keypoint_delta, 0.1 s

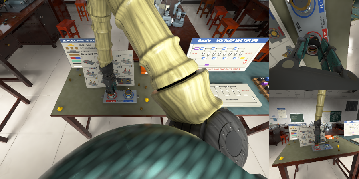R -172 739 546, 1 100 -1, -50 -1 -87, 35. Base. Head -38 54. Camera 833, 0 81 59, 100 0 0

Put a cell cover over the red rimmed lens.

R499500500496500493505500508 B500500500
